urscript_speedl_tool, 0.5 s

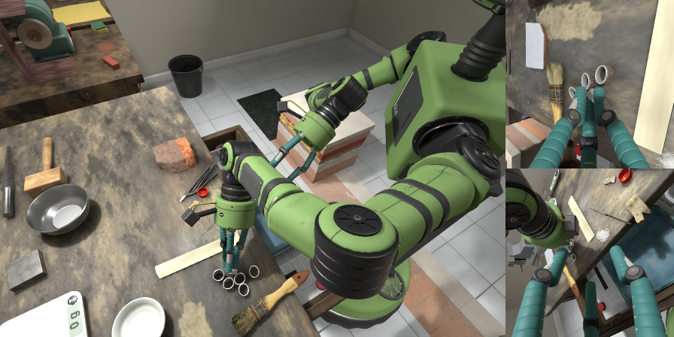R 74 479 386, -66 56 -50, -30 41 86, 56. L -33 566 196, -8 74 -67, -81 34 48, 10. Camera 607, 2 78 63, 100 -3 0

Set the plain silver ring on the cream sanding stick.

speedl(in_tool([0.000, 0.000, 0.000, 0.00, 0.00, 0.00]), a=5) # right
rq_move(115) # right
speedl(in_tool([0.032, -0.006, -0.035, 0.00, 0.00, 0.00]), a=5) # left
rq_move(236) # left
